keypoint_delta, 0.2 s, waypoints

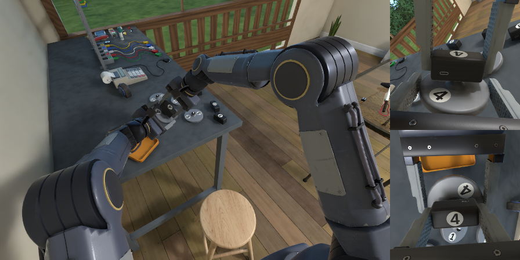R -115 447 548, -62 77 16, -64 -62 45, 59. L -139 474 551, 41 29 86, 62 60 -50, 89. Camera 594, -3 72 69, 100 4 0

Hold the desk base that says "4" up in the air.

R501499500502495537496505464 L498498501495495503512512494
